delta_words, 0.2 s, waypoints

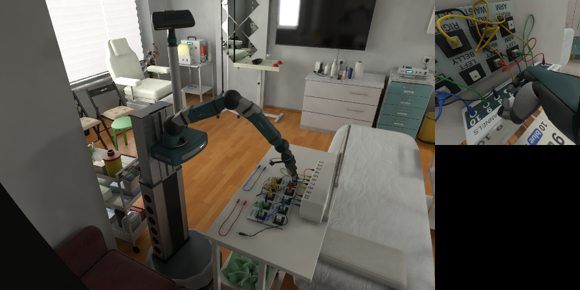R 405 940 1211, 30 70 -65, 37 54 75, 8, tips 17 31 106, 18 64 108, 6 43 69. Base. Camera 1915, -1 49 87, 100 3 0

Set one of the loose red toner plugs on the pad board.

R left 40 up 16 near 12 tipaway 7 cw 15 open 1t500500500i500500500m500501503 B500500500
